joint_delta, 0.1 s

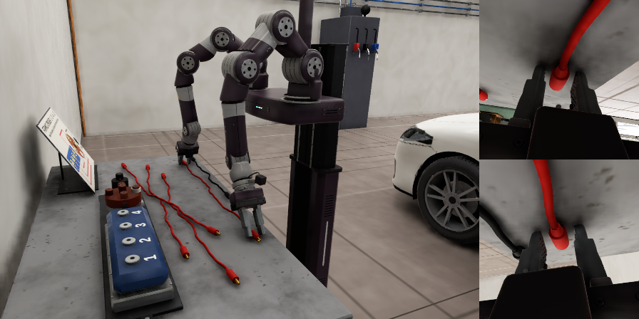R joints 16 56 56 77 -119 39 14, 316 -390 19, 3 -58 -82, 100 4 1, 33. L joints 9 46 75 64 -106 37 11, 293 356 19, -1 58 -81, -100 -3 -1, 31. Torso joints 874. Base. Camera 686 1167 510, -37 -88 -29, -92 38 2

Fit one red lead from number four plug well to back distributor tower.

R499501498500503499497467 L498503498499503500499469 B500500500
